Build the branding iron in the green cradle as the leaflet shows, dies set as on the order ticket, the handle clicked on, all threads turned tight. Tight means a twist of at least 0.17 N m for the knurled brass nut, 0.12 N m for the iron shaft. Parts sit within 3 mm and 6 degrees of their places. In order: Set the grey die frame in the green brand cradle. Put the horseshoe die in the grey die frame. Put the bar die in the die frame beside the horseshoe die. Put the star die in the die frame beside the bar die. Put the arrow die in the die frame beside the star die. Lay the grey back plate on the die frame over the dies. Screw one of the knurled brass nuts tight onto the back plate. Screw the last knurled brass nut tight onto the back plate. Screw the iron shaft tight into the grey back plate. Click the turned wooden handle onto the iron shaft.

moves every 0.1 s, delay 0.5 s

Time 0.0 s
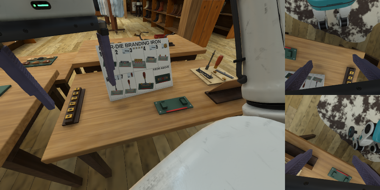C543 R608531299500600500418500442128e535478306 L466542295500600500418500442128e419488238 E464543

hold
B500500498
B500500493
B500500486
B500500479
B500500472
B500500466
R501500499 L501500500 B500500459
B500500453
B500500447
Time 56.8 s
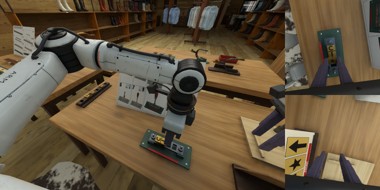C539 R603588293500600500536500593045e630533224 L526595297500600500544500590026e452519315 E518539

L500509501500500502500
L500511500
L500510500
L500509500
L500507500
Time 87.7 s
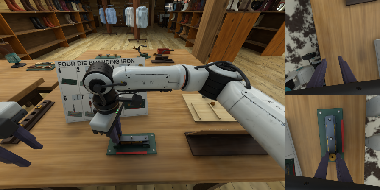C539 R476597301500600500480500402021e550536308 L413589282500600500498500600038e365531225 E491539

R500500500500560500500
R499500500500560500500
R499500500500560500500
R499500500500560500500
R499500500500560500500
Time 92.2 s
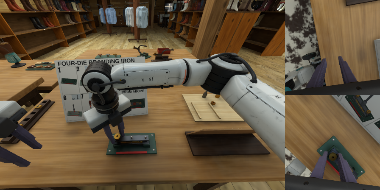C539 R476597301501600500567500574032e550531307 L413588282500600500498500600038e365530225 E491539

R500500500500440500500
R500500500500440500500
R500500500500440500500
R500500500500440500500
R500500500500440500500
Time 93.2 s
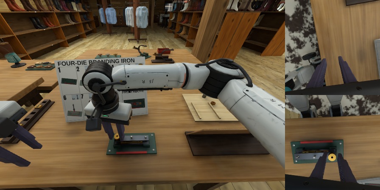C539 R475597301500600500400500506032e550534307 L413588282500600500498500600038e365530225 E491539

R500500500500465500500
hold
hold
hold
hold
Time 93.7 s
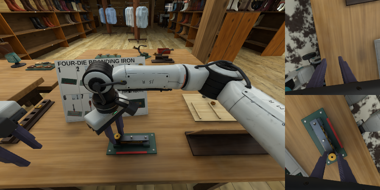C539 R476597301500600500442500419032e550535308 L413588282500600500498500600038e365530225 E491539

R500500500500525500500
R500501500500550500500
R500501500500559500500
R500501500500559500500
R500501499500560500500
R500501499500560500500
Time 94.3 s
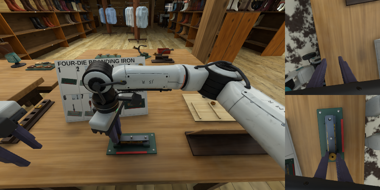C539 R476597301500600500480500402022e550536308 L413588282500600500498500600038e365530225 E491539

R499501499499560500500
R499501500499560500500
R499501500500560500500
R499501500500560500500
R499501500500560500500
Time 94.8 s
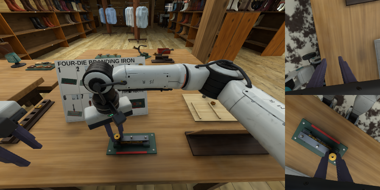C539 R476597301500600500410500456022e550535308 L413588282500600500498500600038e365530225 E491539

R499501500500560500500
R499501500500560500500e502494500
R499501500500560500500
R499501500500560500500
R499501500500560500500
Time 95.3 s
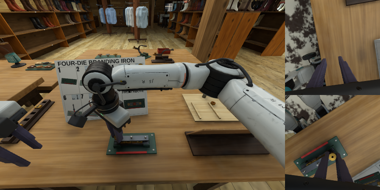C539 R476597301500600500429500571021e550534308 L413588282500600500498500600038e365530225 E491539

R499501500500560500500
R499501500500560500500
R499501500500560500500
R499501500500561500500
R499501500500561500500
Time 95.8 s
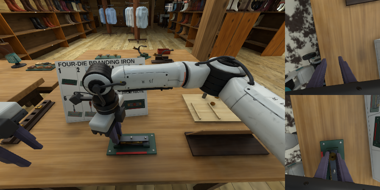C539 R476598301501600500533500595021e550532307 L413589282500600500498500600038e365531225 E491539

R499501500500560500500
R500501500500560500500
R500501500500556500511
R500501500500535500500
hold
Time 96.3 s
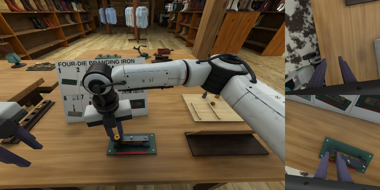C539 R476598301500600500599500511021e550531307 L413589282500600500498500600038e365531225 E491539

R500501500500502500500
hold
hold
R500500500500475500500
R500499500500450500500
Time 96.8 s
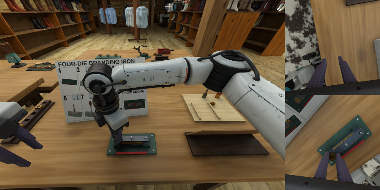C539 R476598301500600500565500424021e551529307 L413589282500600500498500600038e365531225 E491539

R500499500500440500500
R499500500500440500500
R500500501500440500500
R500500501500440500500
R500500500500440501500
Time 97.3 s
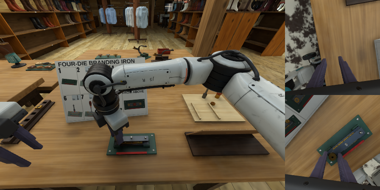C539 R476598301500600500574500433032e551529307 L413589282500600500498500600038e365531225 E491539

R500500499500440501500
R500500500500440500500
R500500501501440500500
R500500500500440500500
R500500500500440500500
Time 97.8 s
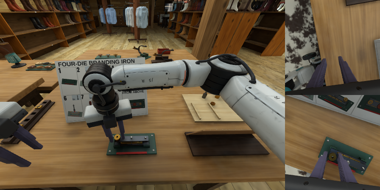C539 R476598301501600500593500537032e550531307 L413589282500600500498500600038e365531225 E491539

R500500500500440500500
R500500500500440500500
R500500500500440500500
R500500500500440500500
R500500500500440500500
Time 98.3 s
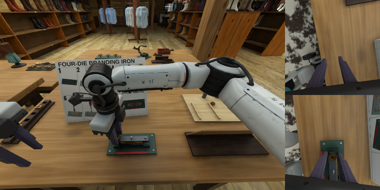C539 R476598301500600500506500600032e550533307 L413589282500600500498500600038e365531225 E491539

R500500500500440500500
R500500500500440500500
R500500500500440500500
R500500500500440500500
R500500500500441500500
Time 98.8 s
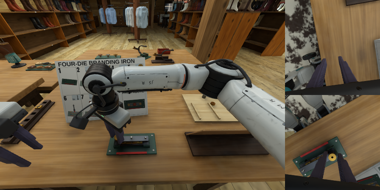C539 R475598301500600500413500549032e550534307 L413589282500600500498500600038e365531225 E491539

R500499500500441500500
R500499500500444500479
R500500500500464500500
hold
hold
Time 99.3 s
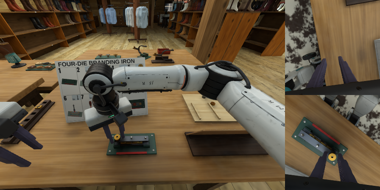C539 R475598301500600500418500442032e550536308 L413589282500600500498500600038e365531225 E491539

hold
hold
R500500500500525500500
R500500500500550500500
R500500500500559500500
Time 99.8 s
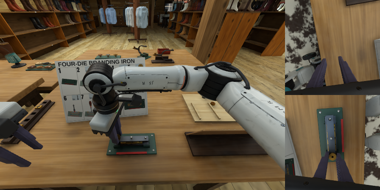C539 R476597301500600500480500402022e550536308 L413589282500600500498500600038e365531225 E491539

R500500500500559500500
R500500500500560500500
R500500500500560500500
R500500500500560500500
R500500500499560500500
R499500500499560500500
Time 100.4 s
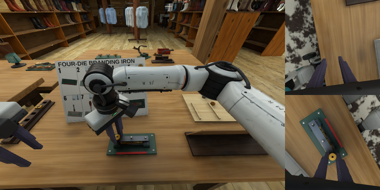C539 R476597301500600500429500429022e550536308 L413589282500600500498500600038e365531225 E491539

R499500500500560500500
R499500500500560499500
R500500500499560500500
R500500500500560500500
R500500500500560500500
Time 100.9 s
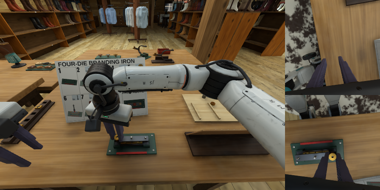C539 R476597301500600500405500533022e551535308 L413589282500600500498500600038e365531225 E491539

R500500500500560500500
R500500500500561500500
R500500500500561500500e502495500
R500501500500560500500
R500501500500560500500
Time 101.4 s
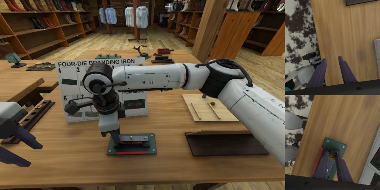C539 R476598301500600500488500599022e550534307 L413589282500600500498500600038e365531225 E491539

R500501500500560500500
R500501500500560500500
R500501500500560500500
R500501500500560500500
R500501500500556500510
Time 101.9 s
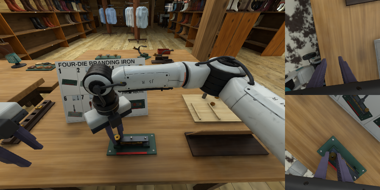C539 R476598301500600500585500553022e550532307 L413589282500600500498500600038e365531225 E491539

R500501500500535500500
R500501500500513500500
R500500500
hold
hold
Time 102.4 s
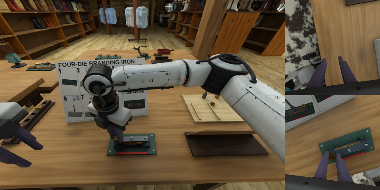C539 R475598301500600500585500447022e550531307 L413589282500600500498500600038e365531225 E491539

R500499500500474500500
R500499500500450500500
R500500500500441500500
R500501500500440500500
R500500500500440500500
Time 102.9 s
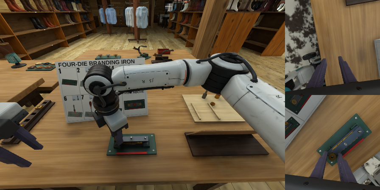C539 R476598301500600500564500423032e550530307 L413589282500600500498500600038e365531225 E491539

R500500500500440500500
R500500500500440500500
R500500500500440500500
R500500501500440501500
R500500500500440501500
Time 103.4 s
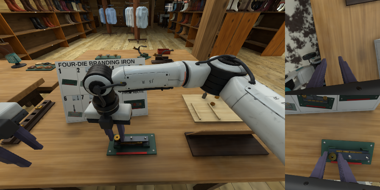C539 R476598301500600500600500504032e550532307 L413589282500600500498500600038e365531225 E491539

R500500500500440500500
R500500500500440500500
R500500500500440500500
R500499500500440500500
R500499500500440500500
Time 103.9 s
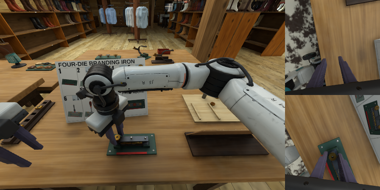C539 R476598301500600500539500592032e550533307 L413589282500600500498500600038e365531225 E491539

R500500500500440500500
R500501500500440500500
R500500500500440500500
R500500500500440500500
R500500500500440500500
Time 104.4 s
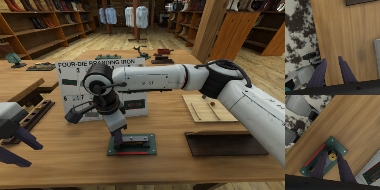C539 R475598301500600500434500575032e550535308 L413589282500600500498500600038e365531225 E491539

R500500500500440500500
R500500500500440500500
R500500500500440500500
R500499500500444500479
R500499500500465500500
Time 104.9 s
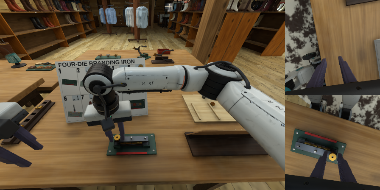C539 R476598301500600500404500473032e550536308 L413589282500600500498500600038e365531225 E491539

R500500500
R500500500500498500500
hold
hold
R500501500500525500500
